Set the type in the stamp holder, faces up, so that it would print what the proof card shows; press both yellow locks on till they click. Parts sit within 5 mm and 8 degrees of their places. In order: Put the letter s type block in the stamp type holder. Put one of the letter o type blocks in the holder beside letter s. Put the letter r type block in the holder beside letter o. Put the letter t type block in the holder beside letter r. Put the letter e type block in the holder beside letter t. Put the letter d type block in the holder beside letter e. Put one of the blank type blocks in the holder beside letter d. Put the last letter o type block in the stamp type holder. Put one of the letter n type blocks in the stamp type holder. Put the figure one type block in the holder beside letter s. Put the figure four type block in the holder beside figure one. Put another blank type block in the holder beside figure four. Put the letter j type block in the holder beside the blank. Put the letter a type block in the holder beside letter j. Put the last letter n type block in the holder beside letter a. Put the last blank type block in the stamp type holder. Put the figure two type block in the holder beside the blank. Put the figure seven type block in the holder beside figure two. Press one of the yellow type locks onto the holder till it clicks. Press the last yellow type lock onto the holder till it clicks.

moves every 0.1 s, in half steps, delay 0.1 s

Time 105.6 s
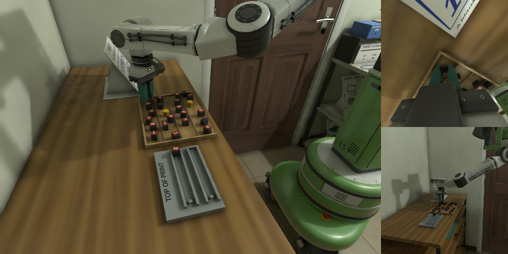C536 R458599428500600500555500583019e530531388

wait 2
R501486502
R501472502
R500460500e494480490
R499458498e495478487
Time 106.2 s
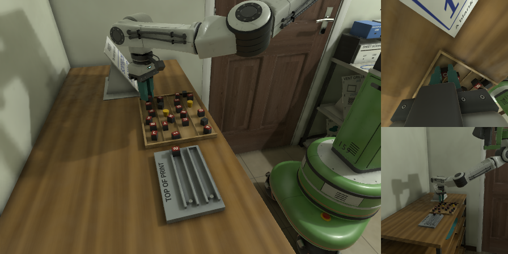C536 R458596428500600500555500583019e529530387

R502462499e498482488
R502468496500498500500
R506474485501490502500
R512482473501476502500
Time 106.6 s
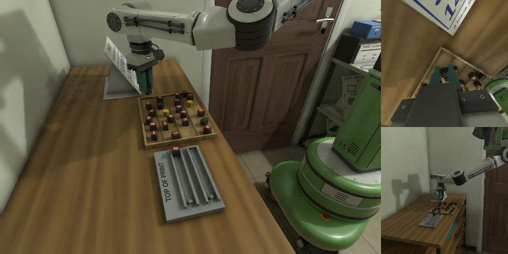C536 R458588427500600500555500584020e529526385

R519490452499456503500
R525494435499436503500
R533498417500422504500
R538500405501416506500e569524447
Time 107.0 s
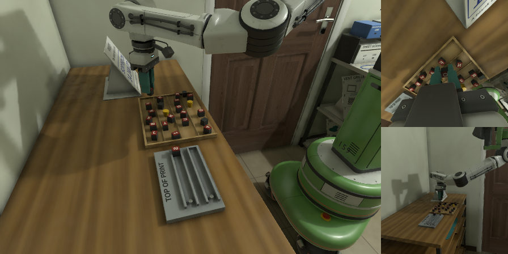C536 R462586418498600499526501597019e535529378

R540500399503412505500
R540498399503410505500
R540500399504412507500
R540500399504412507500e572528473
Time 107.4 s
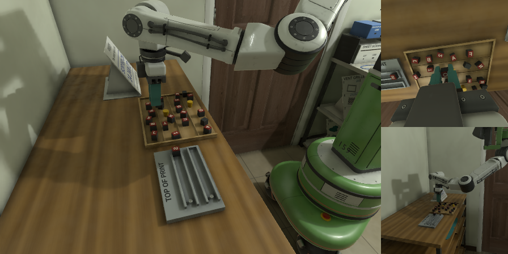C536 R470586396494600499462499592019e551535368

R540500399506412506500e568524478
R540498399508412507500e565524484
R540502399508412507500e562526492
R539506402508412507500e556526498
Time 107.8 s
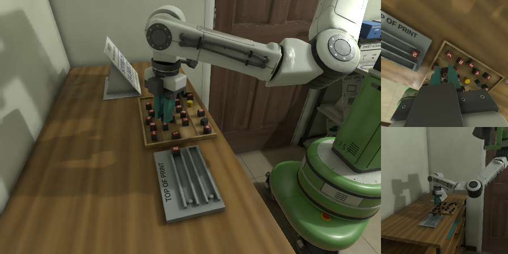C536 R479586375489599498413492549019e566541363

R535512411508418507500e546524504
R529514426507428508500e536522507
R519514448505448504500
R514510467504468502500
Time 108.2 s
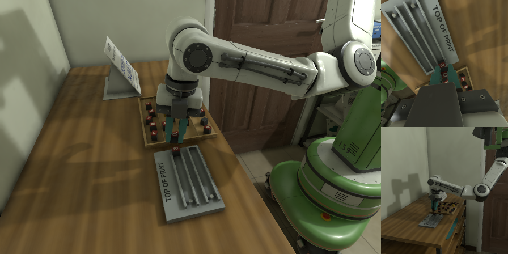C536 R487588356486599497402485490019e576546364

R507506484501484502500
hold
hold
hold
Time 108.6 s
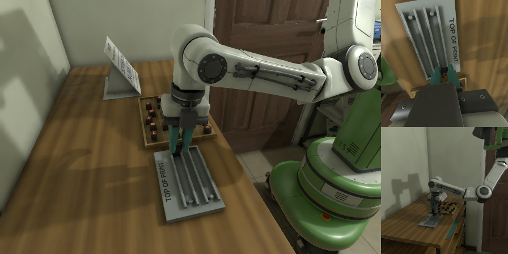C536 R489590351485599496405484475019e578548365

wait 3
R498516501500500500504
R498534501
R498532501
R500516500
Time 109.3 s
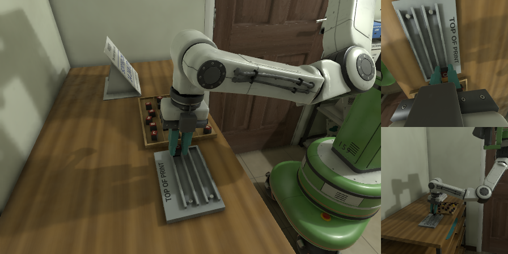C536 R488593351485599496404484475019e578549366

R505506502
R508502502
R505500502
R503502501501500497500
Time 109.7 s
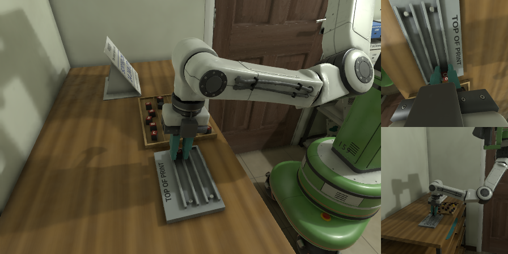C536 R489595351485599496404484475019e579550367

R501506502504500491500
R499508503505500484500
R498508504504500479500
R496508505504500479500
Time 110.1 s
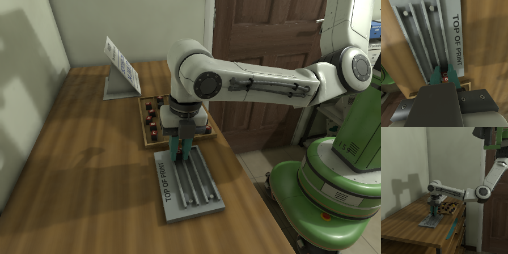C536 R489596351490599498404490475019e576548366

R496504505
R499500503501500497500
hold
hold
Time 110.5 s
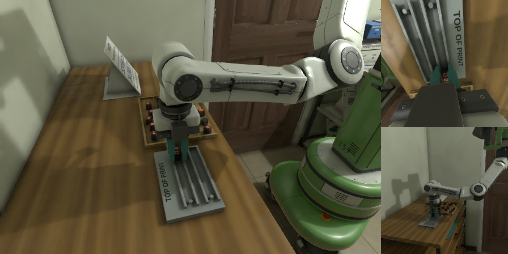C536 R488597352500600500403499475019e570545366

R498498501502500499510
R500498500502500499507
R500500500
hold
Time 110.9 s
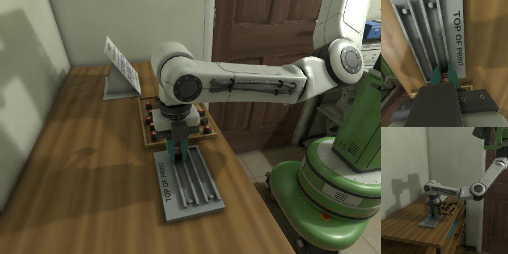C536 R488597352500600500403500475019e570545365

hold
hold
hold
hold
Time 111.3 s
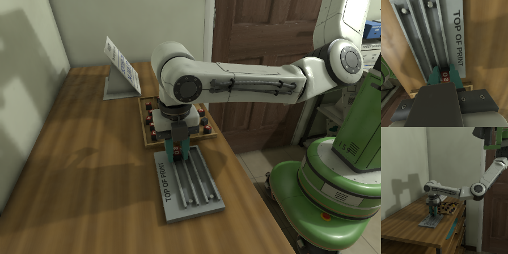C536 R488598352500600500403500475026e570545366

hold
hold
R500498500
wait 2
R500496500
R500492500
R500482500
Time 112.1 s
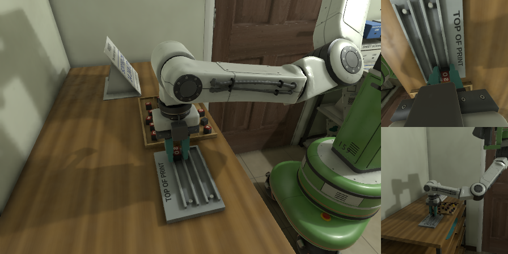C536 R488597352500600500403500475026e570545365

R501474502e502488487
R501470502
R501470506500502500500
R497474520500510500500
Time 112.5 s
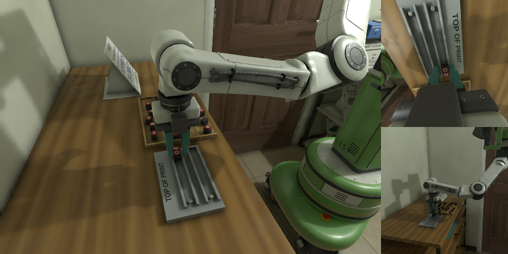C536 R488592352500600500403500475026e570543364

R497480536500520500500
R497486559500536500500
R496490583500550500500
R495494604500562500500e488506511
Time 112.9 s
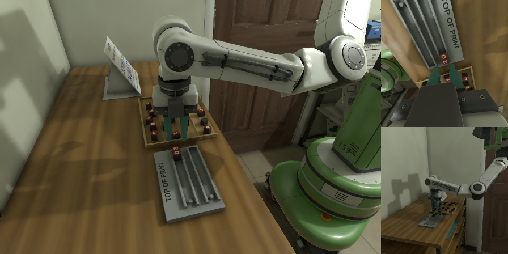C536 R487588362500600500400500495026e570543364

R492498620500568500500e480504514
R491498627500570500500e471488505
R493500630500570500500e463480503
R494498627500570500500e454484512
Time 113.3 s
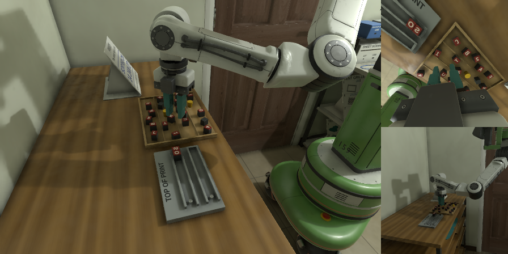C536 R485587388500600500410500544026e565543366

R492500628502572499500e448492525
R491504627502572499500e443494533
R492510624500570500500e441494538
R493512610500564500500e447492537
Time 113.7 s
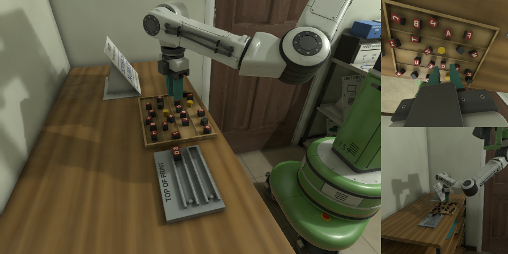C536 R483588416500600500446500584026e554540370

R494512591500556500500e455492535
R498514565500540500500e469496527
R500512544503526501500
R498506522503514501500
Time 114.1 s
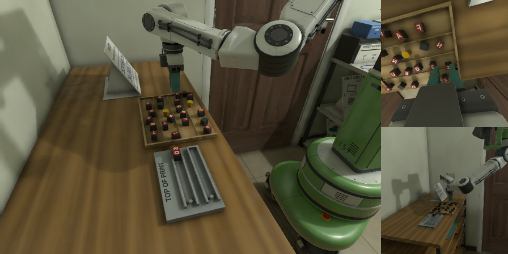C536 R482591433500600499480501598026e544539378

R498502505500504500500
hold
hold
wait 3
R501516502500498500500
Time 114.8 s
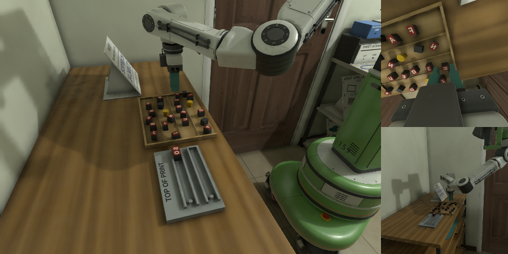C536 R482591435500600500483500599026e543539379

R501532502500496500500
R502534499
R502526499
R500516500
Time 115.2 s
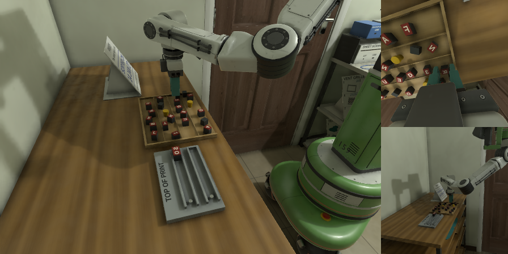C536 R482597435500600500482500598026e544541380

hold
R500500500
R500500500500500500474
hold
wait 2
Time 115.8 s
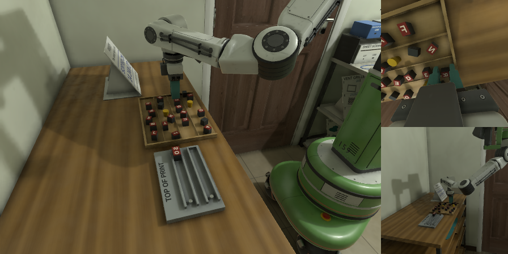C536 R482599435500600500482500598026e545542381

hold
hold
hold
hold
R500486500
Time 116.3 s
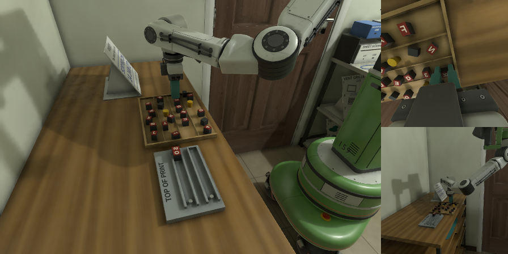C536 R482599435500600500482500598019e545542381

R500472500
R500462500
R502458499
R502460499e490480490
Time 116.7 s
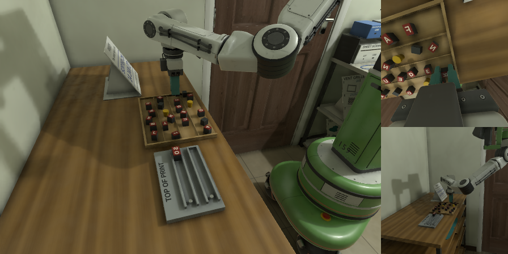C536 R482594435500600500482500598019e544541380

R502468495
R502476483500492500500
R503480469501482502500
R503488445499470503500
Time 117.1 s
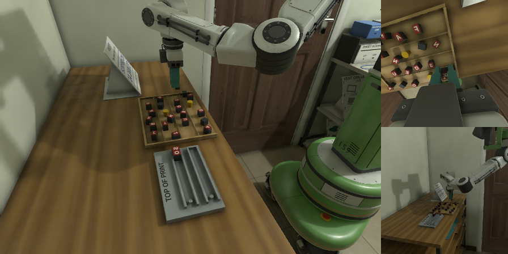C536 R482587433500600500479500598019e543538377

R504496426499458503500
R507498407500448504500e556512461
R508500392501442506500e564510459
R508500385501440506500
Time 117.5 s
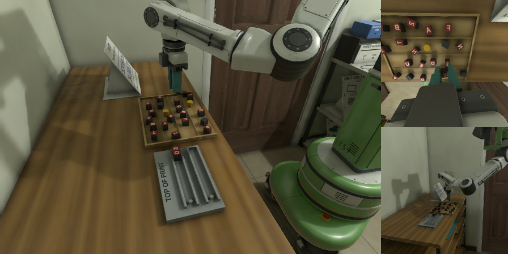C536 R483585418497600500452499588019e552540371

R508500385501440506500
R510500384501440506500
R509498382501440506500e553508479
R507498383503440505500e547502482
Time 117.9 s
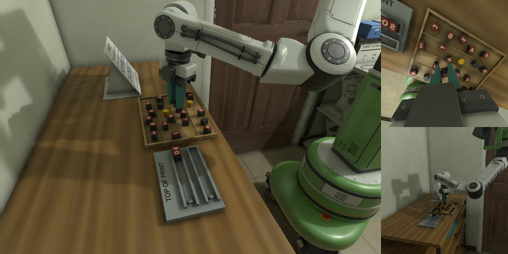C536 R486586393493600499418495557019e566543365

R508500385504440507500e542502485
R508504385504440507500e538504490
R508506388504442507500e531506494
R507510402504446507500e523504496
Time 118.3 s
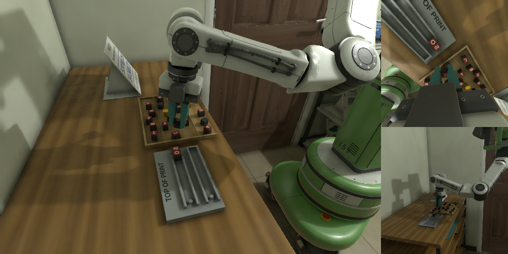C536 R488586368489599498402489516019e576543362

R506512418504452507500
R505512440503464505500
R503510461502476503500
R502506483
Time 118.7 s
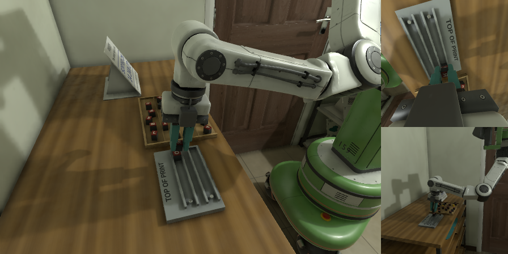C536 R489588349485599497403485480019e579544362

R500502496
R500500500500500500500
hold
hold
hold
